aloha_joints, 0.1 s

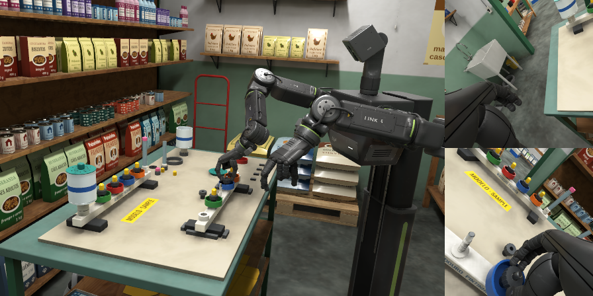R joints 107 13 -124 99 67 -74 121, 544 -52 106, 0 0 -100, 87 -49 0, 24, tips 7 18 104, 21 54 105, 6 56 106, -8 36 47, -18 35 42. L joints 125 77 -114 104 76 -69 41, 529 410 264, 0 0 -100, -98 -21 0, 69, tips 13 2 105, 20 -80 105, 5 -80 105, -8 -33 55, -18 -33 50. Torso joints 752. Base. Camera 874 1226 598, -23 -93 -28, -97 22 5
[2.177, 1.336, -1.989, 1.810, 1.332, -1.197, 0.717, 0.86, 0.013, 0.002, 0.105, 0.020, -0.080, 0.105, 0.005, -0.080, 0.105, -0.008, -0.033, 0.055, -0.018, -0.033, 0.050, 1.875, 0.232, -2.162, 1.730, 1.176, -1.297, 2.117, 0.30, 0.007, 0.018, 0.104, 0.021, 0.054, 0.105, 0.006, 0.056, 0.106, -0.008, 0.036, 0.047, -0.018, 0.035, 0.042, 0.752, 0.000, 0.000, 0.000]

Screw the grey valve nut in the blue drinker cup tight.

[2.179, 1.336, -1.987, 1.812, 1.333, -1.200, 0.717, 0.86, 0.013, 0.001, 0.105, 0.020, -0.080, 0.105, 0.005, -0.080, 0.105, -0.008, -0.034, 0.055, -0.018, -0.033, 0.050, 1.949, 0.230, -2.179, 1.748, 1.241, -1.280, 2.102, 0.47, 0.011, 0.011, 0.104, 0.021, 0.064, 0.105, 0.006, 0.065, 0.106, -0.008, 0.034, 0.049, -0.018, 0.034, 0.044, 0.751, 0.000, 0.000, 0.000]
